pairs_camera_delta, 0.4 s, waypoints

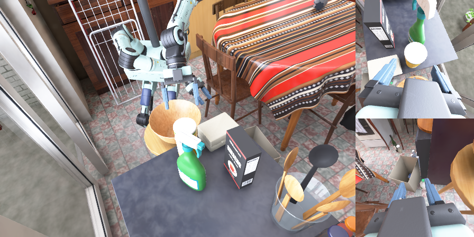R 157 -106 1169, 61 79 1, -72 57 -39, 52. L 15 -51 722, 14 98 11, -99 14 5, 94. Camera 1479, -12 -67 -73

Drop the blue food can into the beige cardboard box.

R: position x=+0 y=+0 z=+0 | L: position x=+16 y=+109 z=+12 rotation rx=+0.7 ry=-0.6 rz=-0.2
